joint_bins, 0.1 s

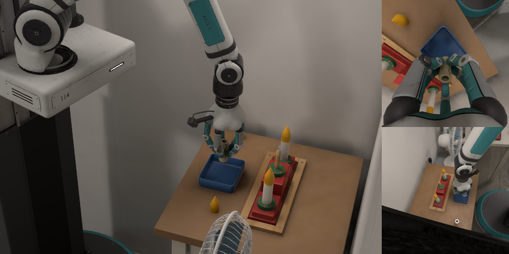R joints -33 39 118 0 24 -66, 435 246 97, 0 0 -100, -17 98 0, 18, tips 0 -17 146, 16 -6 146, 10 14 146, -10 14 146, -16 -5 146. Torso joints 766. Camera 1155 -908 1125, -48 66 -58, 80 59 2

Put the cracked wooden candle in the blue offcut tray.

128 130 128 128 126 128 6 128 128 128 128 128 128 128 128 128 128 128 128 128 128 128 128
